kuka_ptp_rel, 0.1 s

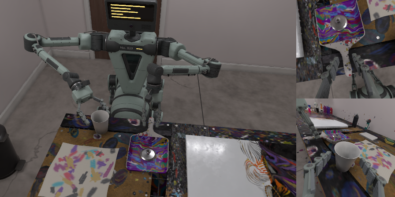R joints 112 60 -113 117 -117 17 38, 635 -85 65, 66 65 -37, 70 -72 0, 92. L joints 100 40 -81 98 -96 94 57, 618 153 49, 33 0 -94, 0 -100 0, 45. Torso joints 241. Camera 1423 163 873, -76 -3 -65, -8 100 5

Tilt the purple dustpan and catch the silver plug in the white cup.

R: PTP_REL {A1 -0.63, A2 -0.87, A3 0.56, A4 -0.72, A5 -0.56, A6 0.11, A7 0.60}
R: GRIP(88.0)
L: PTP_REL {A1 -0.51, A2 0.13, A3 -0.23, A4 0.34, A5 -0.43, A6 -0.46, A7 0.21}
